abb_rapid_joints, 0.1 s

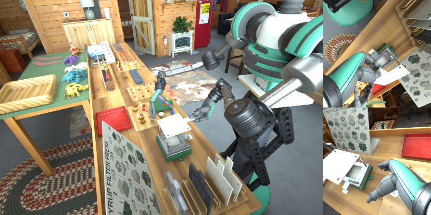R joints 24 31 -26 73 81 -66 2, 474 -144 114, -41 61 -68, 91 33 -25, 96, tips 15 -12 123, 21 106 124, 4 106 125, -13 107 122, -28 104 102. L joints 55 13 -107 111 12 -104 -66, 340 -1 160, 96 19 -18, 19 -2 98, 0, tips 15 -41 124, 24 -53 126, 6 -53 125, -10 -43 56, -22 -42 51. Torso joints 437. Base. Camera 528 661 719, -5 -81 -58, -99 10 -5
T_ROB_R: MoveAbsJ [24.0,31.1,-26.3,73.4,80.5,-65.5,1.9], vmax, fine, tool0;
T_ROB_R: g_MoveTo 96.0;
T_ROB_R: Set_thumb [15.0,-12.1,123.1];
T_ROB_R: Set_index [21.1,105.7,124.2];
T_ROB_R: Set_middle [4.0,106.3,125.3];
T_ROB_R: Set_ring [-12.5,106.7,121.6];
T_ROB_R: Set_little [-28.2,104.4,102.2];
T_ROB_L: MoveAbsJ [55.1,13.1,-106.9,111.2,11.7,-104.2,-66.4], vmax, fine, tool0;
T_ROB_L: g_MoveTo 0.0;
T_ROB_L: Set_thumb [14.7,-41.0,123.6];
T_ROB_L: Set_index [23.9,-52.6,125.6];
T_ROB_L: Set_middle [6.4,-53.2,124.6];
T_ROB_L: Set_ring [-10.1,-43.2,55.7];
T_ROB_L: Set_little [-21.9,-41.8,50.7];
Set_torso [437.4];
Set_base [0.0,0.0,0.0];

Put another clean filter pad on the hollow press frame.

T_ROB_R: Set_thumb [14.9,-12.0,123.1];
T_ROB_R: Set_index [21.1,105.6,124.3];
T_ROB_L: MoveAbsJ [52.2,10.6,-110.3,104.4,4.6,-103.0,-64.9], vmax, fine, tool0;
T_ROB_L: Set_thumb [23.3,-87.5,89.4];
T_ROB_L: Set_index [16.0,-25.8,110.5];
T_ROB_L: Set_middle [4.4,-30.4,109.2];
T_ROB_L: Set_ring [-10.2,-43.5,55.5];
T_ROB_L: Set_little [-21.5,-41.8,50.7];
Set_base [0.0,0.1,0.0];
